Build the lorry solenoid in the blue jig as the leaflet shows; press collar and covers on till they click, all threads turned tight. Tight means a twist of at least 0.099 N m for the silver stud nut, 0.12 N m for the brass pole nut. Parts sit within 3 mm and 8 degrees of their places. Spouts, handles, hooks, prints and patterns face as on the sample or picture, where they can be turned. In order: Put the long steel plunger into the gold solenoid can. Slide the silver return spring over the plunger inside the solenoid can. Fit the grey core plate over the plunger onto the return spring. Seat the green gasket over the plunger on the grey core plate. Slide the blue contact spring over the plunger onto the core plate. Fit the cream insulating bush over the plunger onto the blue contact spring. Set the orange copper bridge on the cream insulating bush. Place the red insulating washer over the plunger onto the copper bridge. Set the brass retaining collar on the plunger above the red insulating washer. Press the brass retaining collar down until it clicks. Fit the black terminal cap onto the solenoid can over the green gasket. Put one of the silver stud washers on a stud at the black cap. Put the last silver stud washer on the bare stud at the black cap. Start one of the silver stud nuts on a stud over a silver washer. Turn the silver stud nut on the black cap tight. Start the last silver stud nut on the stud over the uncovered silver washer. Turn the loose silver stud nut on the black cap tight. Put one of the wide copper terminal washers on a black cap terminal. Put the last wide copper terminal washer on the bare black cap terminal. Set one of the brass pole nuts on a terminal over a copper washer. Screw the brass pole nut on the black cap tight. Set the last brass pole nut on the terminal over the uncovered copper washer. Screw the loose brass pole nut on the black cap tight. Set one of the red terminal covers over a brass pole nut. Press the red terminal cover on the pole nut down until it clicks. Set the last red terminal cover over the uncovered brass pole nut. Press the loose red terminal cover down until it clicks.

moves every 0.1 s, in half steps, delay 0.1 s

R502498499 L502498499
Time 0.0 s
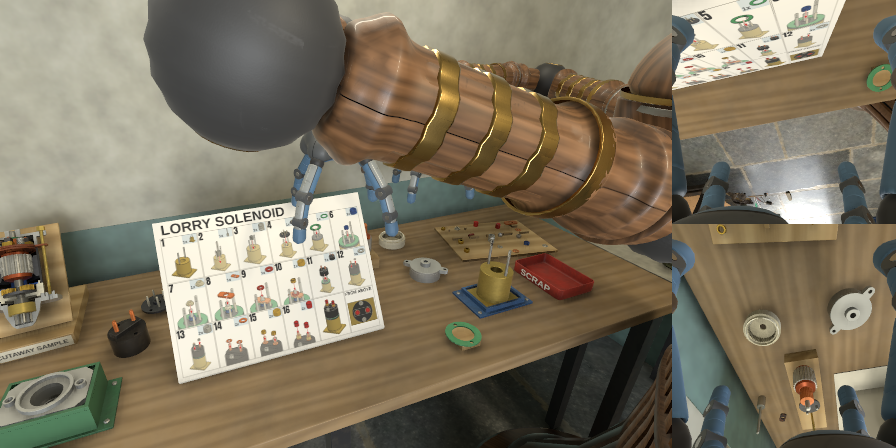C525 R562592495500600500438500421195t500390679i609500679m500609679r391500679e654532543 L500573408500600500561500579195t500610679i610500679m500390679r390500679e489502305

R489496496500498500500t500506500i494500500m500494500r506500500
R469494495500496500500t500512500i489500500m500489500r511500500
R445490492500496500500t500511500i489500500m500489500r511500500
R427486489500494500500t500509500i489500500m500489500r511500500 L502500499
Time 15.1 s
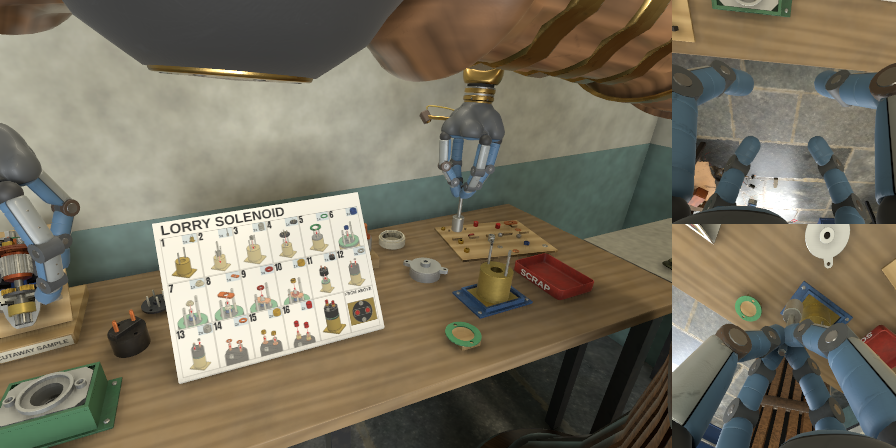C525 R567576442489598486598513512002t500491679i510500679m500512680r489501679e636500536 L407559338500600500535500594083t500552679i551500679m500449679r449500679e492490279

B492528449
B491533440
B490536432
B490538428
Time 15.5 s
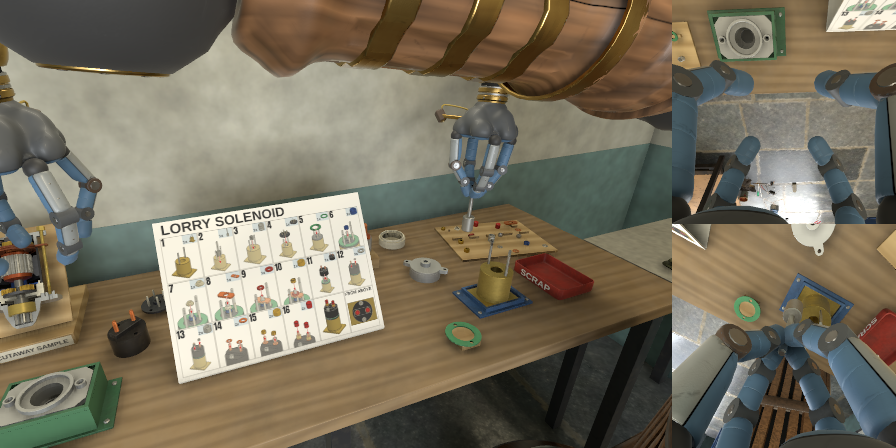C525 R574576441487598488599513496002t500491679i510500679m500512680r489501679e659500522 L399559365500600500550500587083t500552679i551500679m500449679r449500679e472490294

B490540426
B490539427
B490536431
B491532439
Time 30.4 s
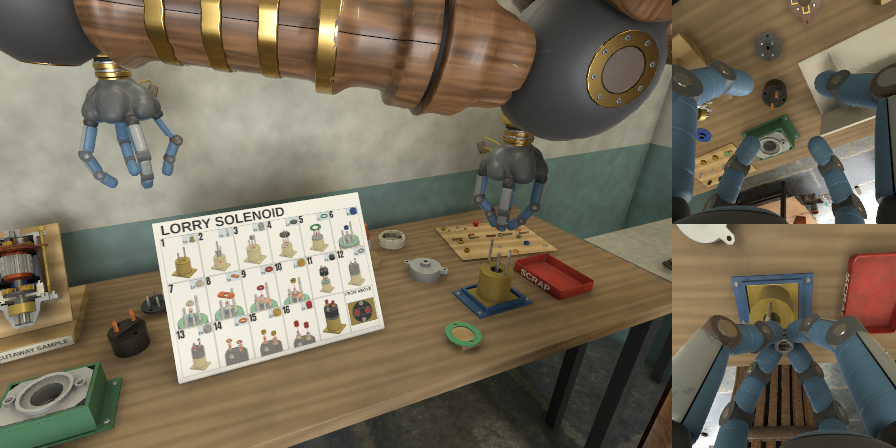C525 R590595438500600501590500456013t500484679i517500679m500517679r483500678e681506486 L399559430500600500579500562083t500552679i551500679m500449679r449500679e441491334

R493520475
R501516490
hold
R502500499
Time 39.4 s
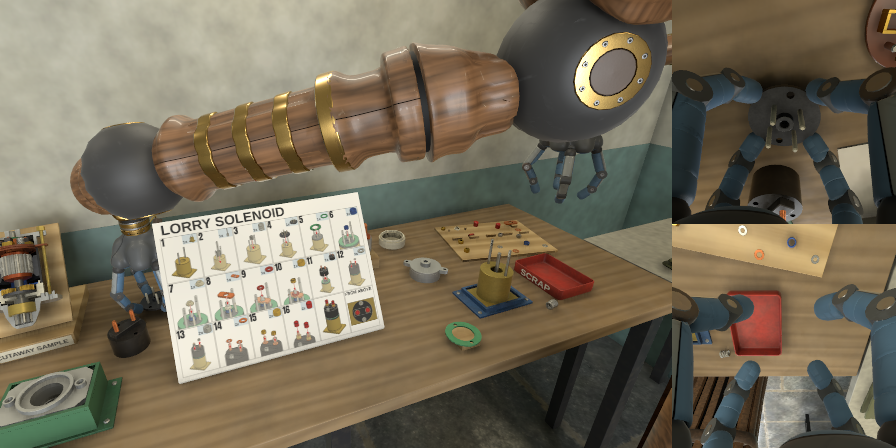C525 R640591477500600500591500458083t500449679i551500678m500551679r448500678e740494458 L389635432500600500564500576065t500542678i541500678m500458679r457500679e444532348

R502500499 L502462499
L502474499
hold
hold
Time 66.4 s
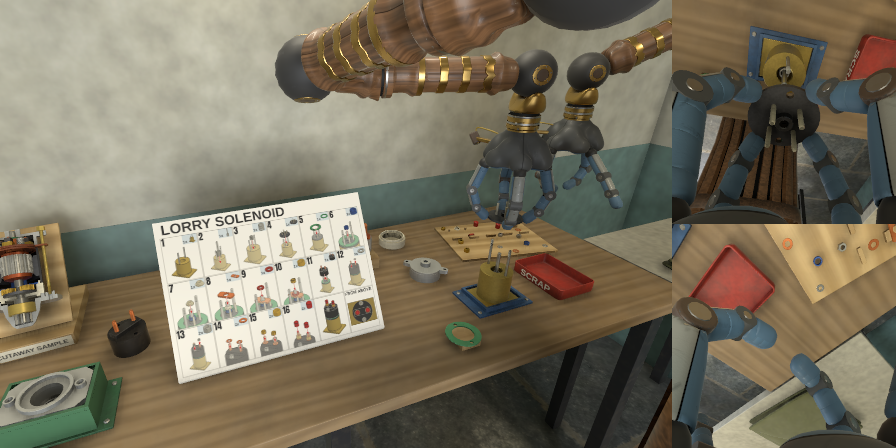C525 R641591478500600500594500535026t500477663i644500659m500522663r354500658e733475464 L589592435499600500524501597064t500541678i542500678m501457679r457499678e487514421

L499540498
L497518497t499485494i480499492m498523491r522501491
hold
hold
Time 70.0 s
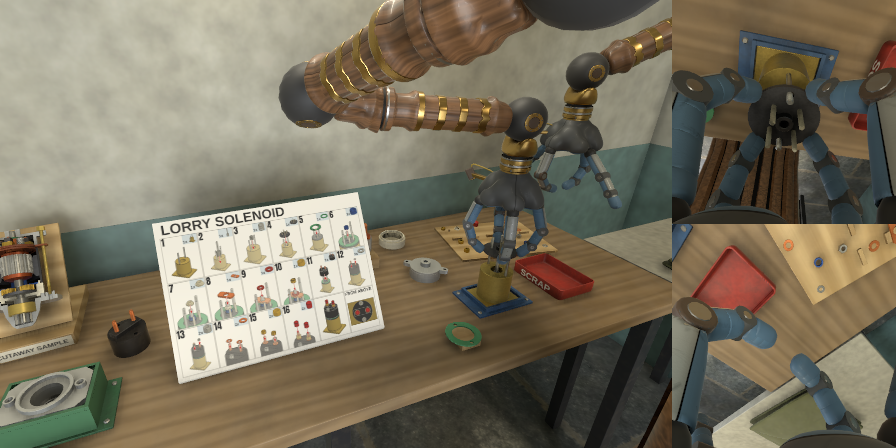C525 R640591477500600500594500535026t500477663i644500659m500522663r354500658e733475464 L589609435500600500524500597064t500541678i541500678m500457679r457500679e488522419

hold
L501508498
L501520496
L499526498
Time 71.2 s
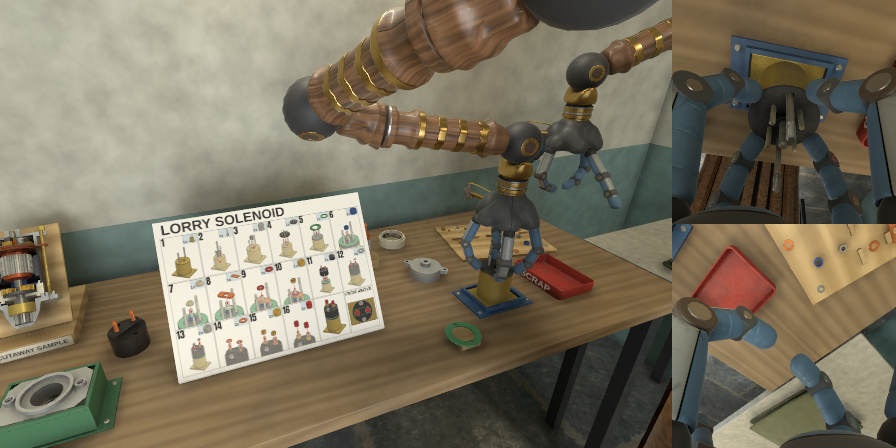C525 R640591477500600500594500535026t500477663i644500659m500522663r354500658e733475464 L589620435500600500524500597064t500541678i541500678m500457679r457500679e489528417

hold
L499500498t499489496i485500495m499518494r517500494
Lt500496498i495500498m500506498r506500498
L499498498t500501500i501500500m500499500r499500500
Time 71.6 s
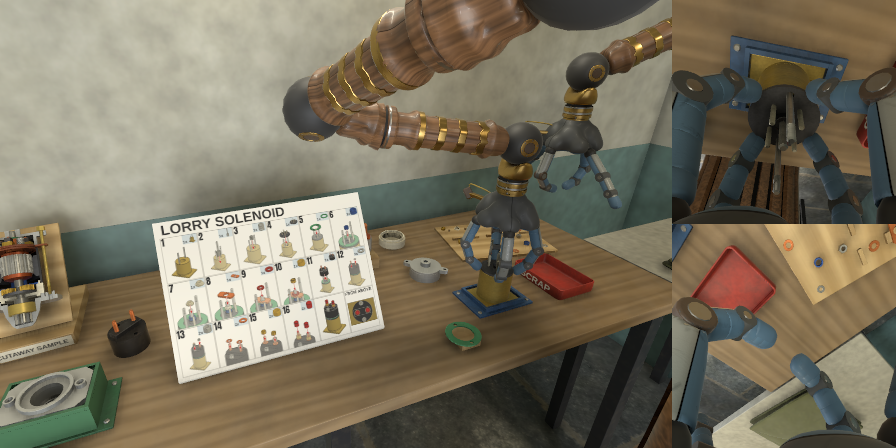C525 R640591477500600500594500535026t500477663i644500659m500522663r354500658e733475464 L589620434500600500524500597068t500543678i543500679m500456679r456500679e489528417

Lt500501500i501500500m500499500r499500500
Lt500502500i502500500m500498500r498500500
Lt500502500i502500500m500498500r498500500
Lt500506500i506500500m500495500r495500500
Lt500507500i507500500m500494500r494500500
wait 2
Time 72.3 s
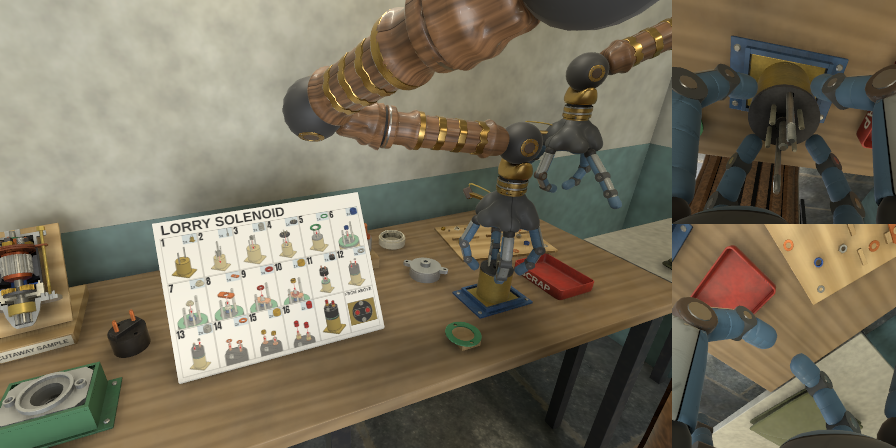C525 R640591477500600500594500535026t500477663i644500659m500522663r354500658e733475464 L589620435500600500524500597080t500550678i549500679m500450679r450500679e489528417

L499496498
L499482498i501500500
L499462498
L501434498
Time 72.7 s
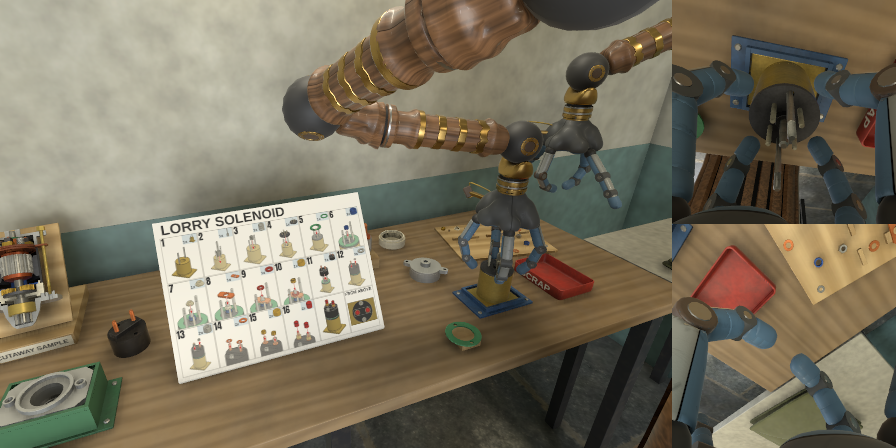C525 R640591477500600500594500535026t500477663i644500659m500522663r354500658e733475464 L589617434500600500524500597083t500551678i551500679m500449679r448500679e489526418

L497414495
L487402482e477458502
L473404463500502500500i499500500m500501500r501500500
L448444435500510500500m500500499
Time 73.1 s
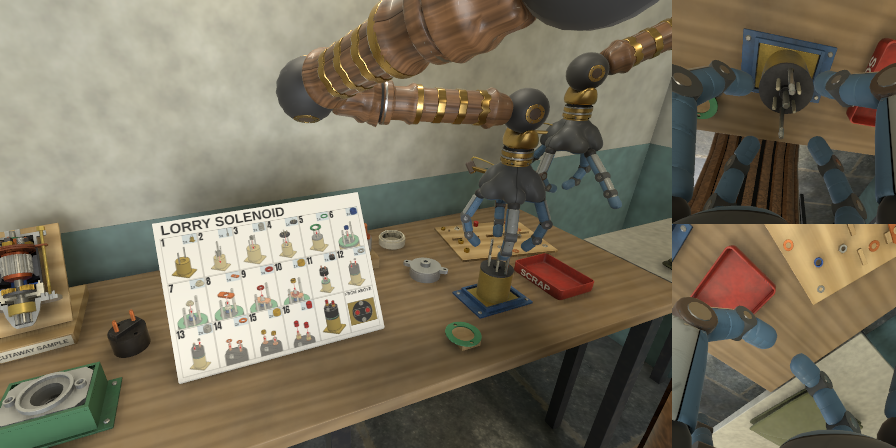C525 R640591478500600500594500535026t500477663i644500659m500522663r354500658e733475464 L588599432500600500524500597083t500551678i552500679m500449679r448500679e484517418

L426492410498514499500
L419528399498516499500
L423548405499518502500
L436572419499516502500m500500501
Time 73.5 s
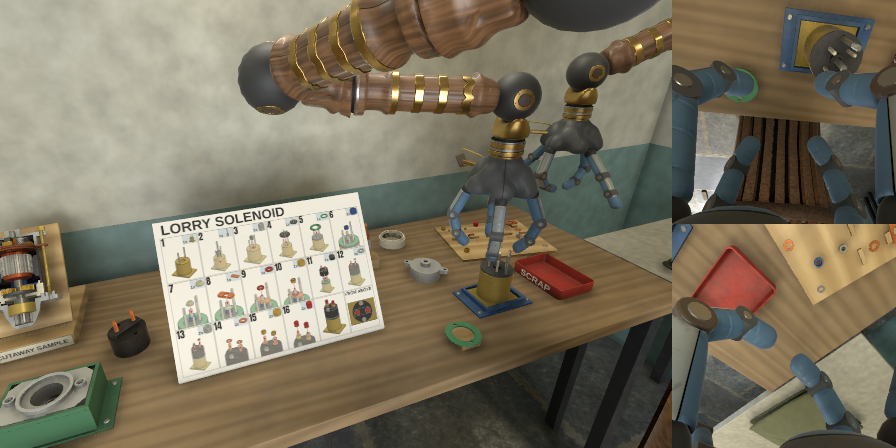C525 R640591477500600500594500535026t500477663i644500659m500522663r354500658e733475464 L572598414500600501534499594083t500551678i551500679m500449678r449500679e468515403

L450592436498514501500
L468596460498510499500
L485586479
L495566490r499500500
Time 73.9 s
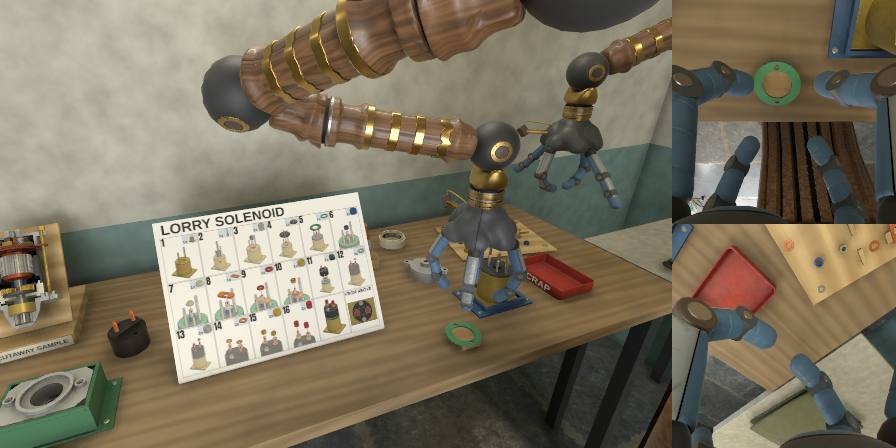C525 R640591477500600500594500535026t500477663i644500659m500522663r354500658e733475464 L563618402500600500543500590083t500551678i551500679m500449679r449500679e463521393

L499544496
L501522498
hold
hold
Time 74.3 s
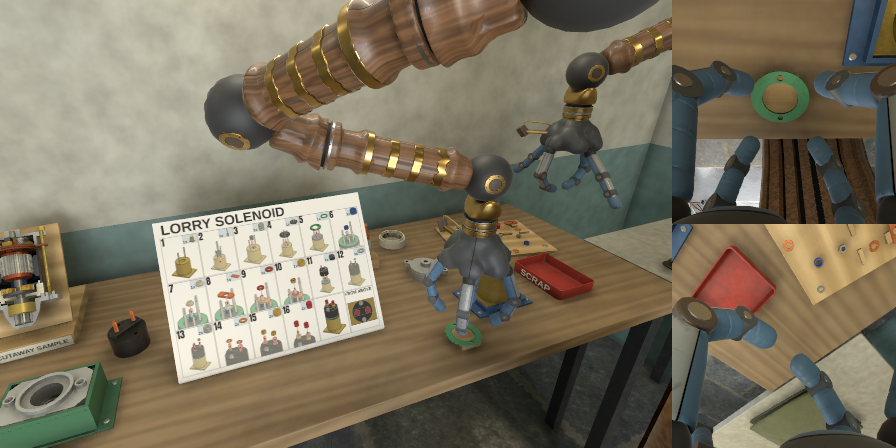C525 R640591477500600500594500535026t500477663i644500659m500522663r354500658e733475464 L563626402500600500543500590083t500551678i551500679m500449679r448500679e464525392

hold
L496512493
L495528490500502500500
L496538491
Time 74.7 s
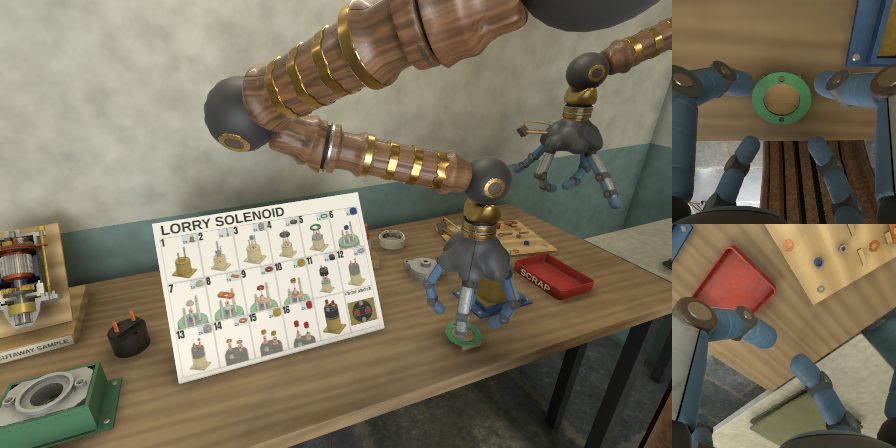C525 R640591477500600500594500535026t500477663i644500659m500522663r354500658e733475464 L562629401500600500543500590083t500551678i551500679m500449679r448500679e464526391

L498540493
L499534498
L499524498
L501514498
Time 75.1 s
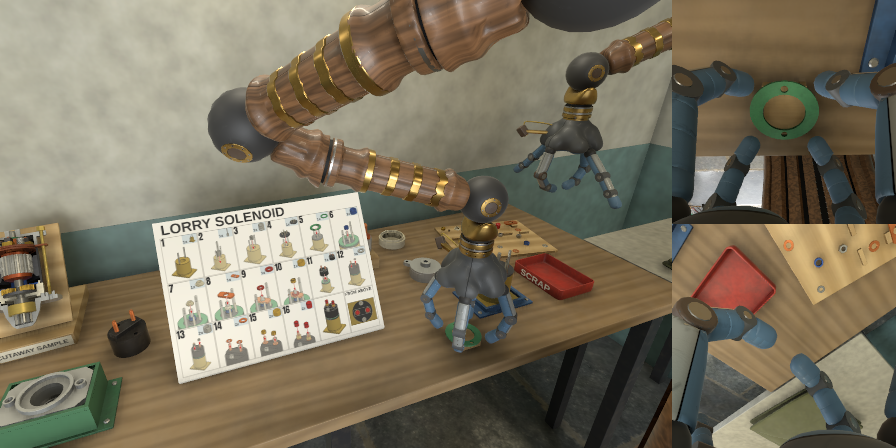C525 R640591477500600500594500535026t500477663i644500659m500522663r354500658e733475464 L562637400500600500544500590083t500551678i551500679m500449679r448500679e465529390

L501506498
hold
L499500498
Lt500498501i497500500m500504500r503500500
Lt500496501i495500500m500506500r505500500
Lt500496500r505500500
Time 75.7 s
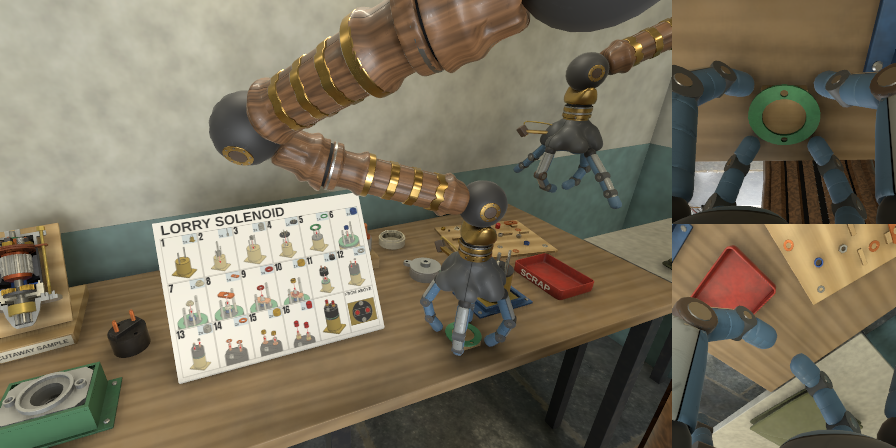C525 R640591477500600500594500535026t500477663i644500659m500522663r354500658e733475464 L562638400500600500544500590080t500551679i550500679m500450679r450500679e466530390

Lt500494500i495500500m500506500r505500500
Lt500494500i495500500m500506500r505500500
Lt500495500i495500500m500506500r505500500
Lt500500499i499500500m500501500r501500500
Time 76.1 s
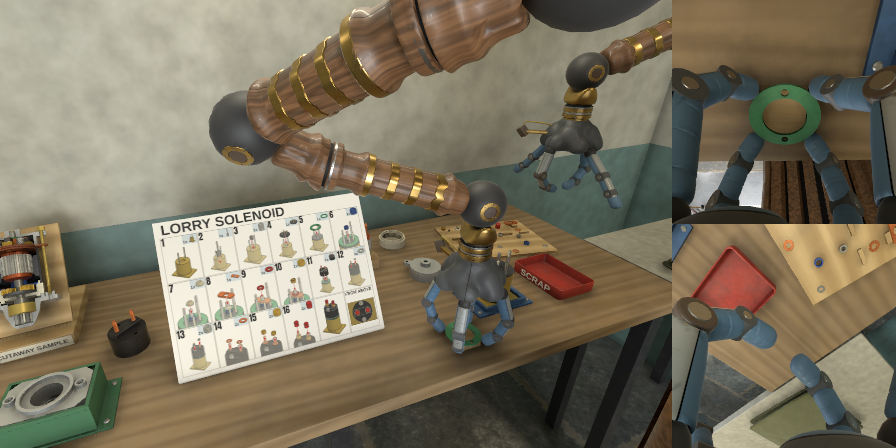C525 R640591477500600500594500535026t500477663i644500659m500522663r354500658e733475464 L562638400500600500544500590069t500545680i544500679m500456680r455500679e466530390

Lt500496498i496500498m500506497r505500498
Lt500493498i491500497m500511496r510500497
Lt500490497i488500496m500514495r513500495
hold
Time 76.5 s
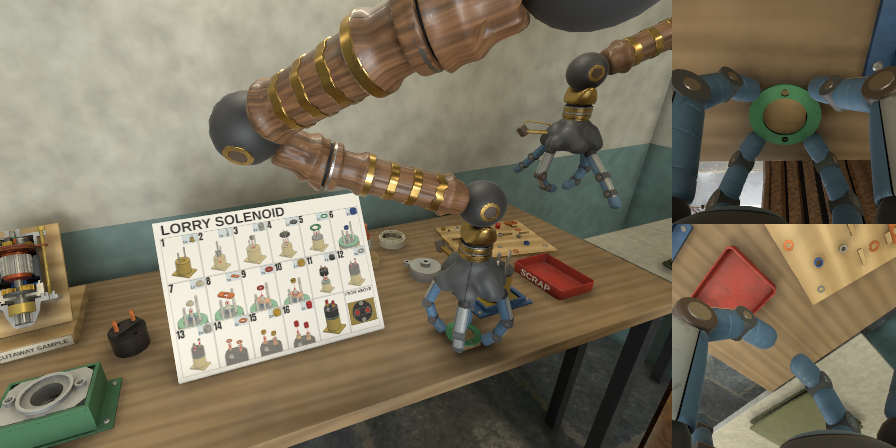C525 R640591477500600500594500535026t500477663i644500659m500522663r354500658e733475464 L562638400500600500544500590067t500544679i543500678m501458679r456500679e466530390

L501494498m499512496
L501488498
L499480498i489501496
L499474498
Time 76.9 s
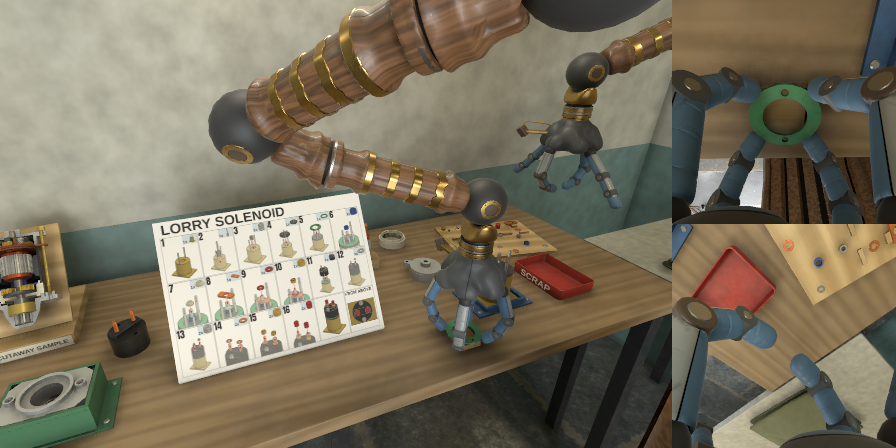C525 R640591477500600500594500535026t500477663i644500659m500522663r354500658e733475464 L562635400500600500544500590067t500544679i543499678m501458679r456500678e465529390

L500468500
L500466500
L499478498
hold
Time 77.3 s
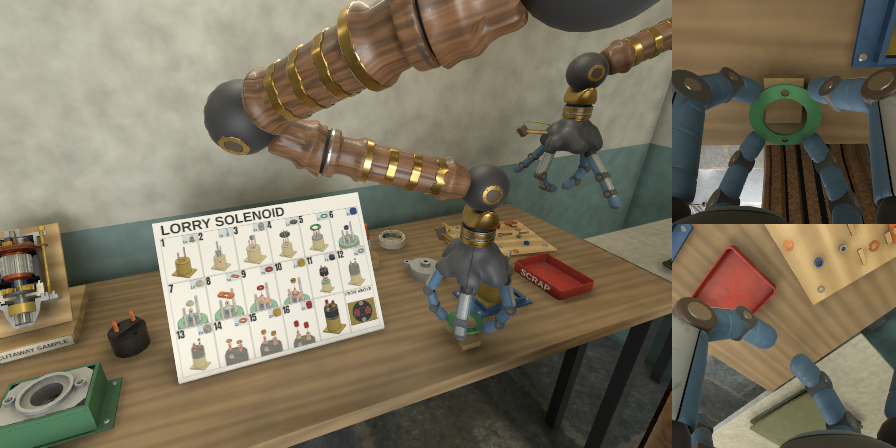C525 R640591477500600500594500535026t500477663i644500659m500522663r354500658e733475464 L562629401500600500543500590067t500544679i543500678m501458679r456500678e464526391

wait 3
L501500496
hold
L501500498i490502497r512501497
hold
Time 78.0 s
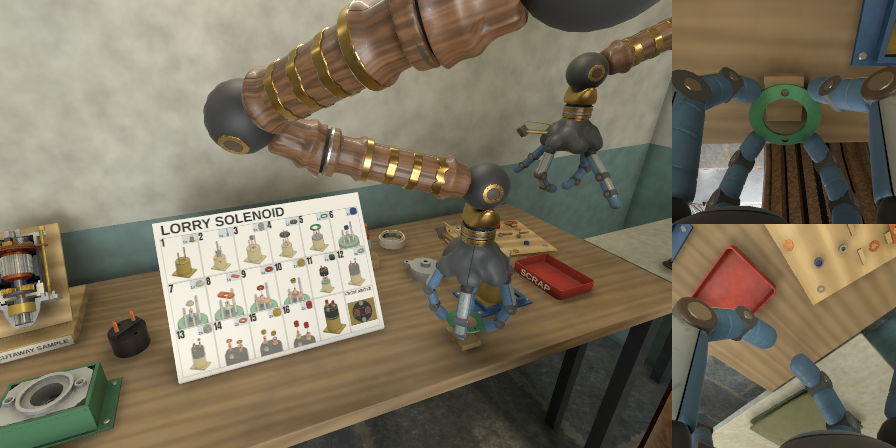C525 R640591477500600500594500535026t500477663i644500659m500522663r354500658e733475464 L562629400500600500544500590067t500544679i543500678m501458679r456500678e464526391

hold
L501478498
L501454498
L501430502
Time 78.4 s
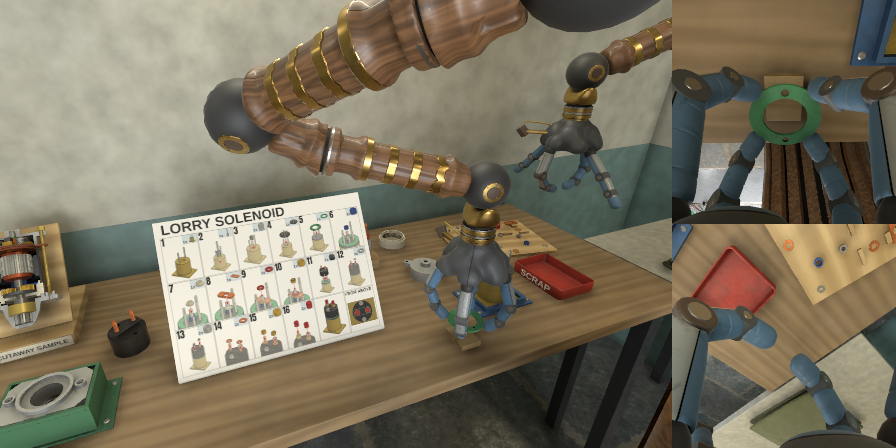C525 R640591477500600500594500535026t500477663i644500659m500522663r354500658e733475464 L562626401500600500544500590067t500544679i543500678m500458679r456500679e463523392

L502414513
L508406536
L518408561
L531428586499498502500
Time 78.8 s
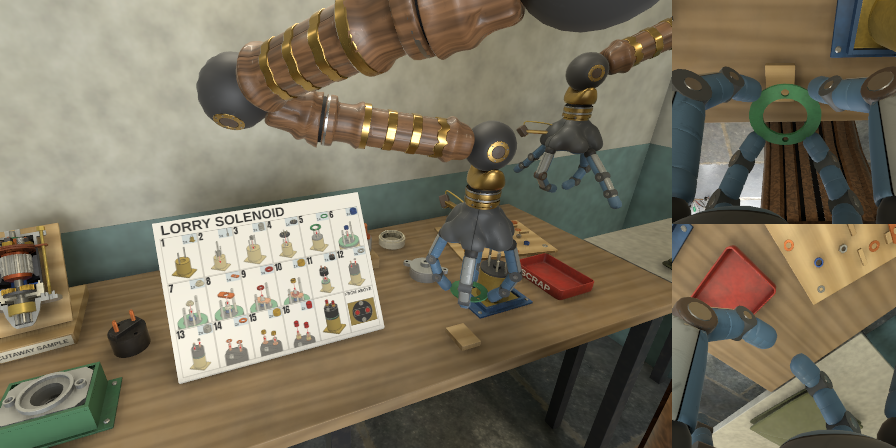C525 R640591477500600500594500535026t500477663i644500659m500522663r354500658e733475464 L563608406500600500544500590067t500544679i543500678m500458679r456500679e463512398

L546450601
L569460593
L587464575i490500497m498512496r512502496
L586476554
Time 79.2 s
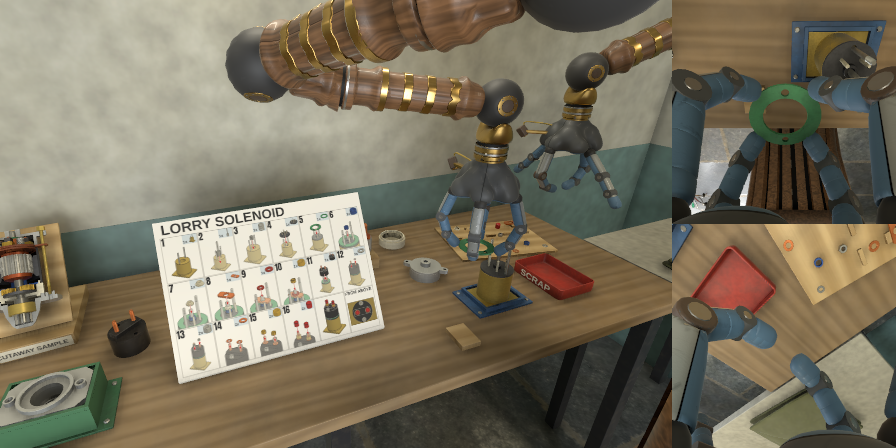C525 R640591478500600500594500535026t500477663i644500659m500522663r354500658e733475464 L575596426499600499543501590067t500544679i543500678m500458679r456500679e477509415

L575492536
L544512519
L517524507
L502518501i490502497m500511496r512499496
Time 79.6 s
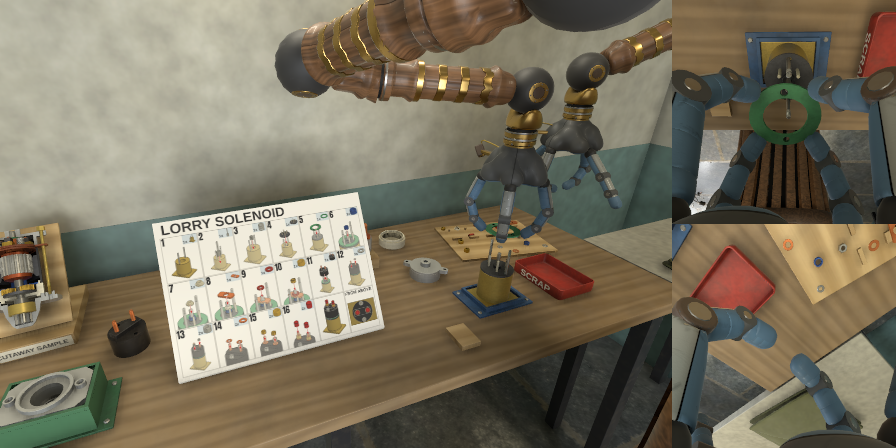C525 R640591478500600500594500535026t500477663i644500659m500522663r354500658e733475464 L589596434499600499543501590067t500544679i543499678m499458679r456501679e488511423

hold
hold
hold
hold
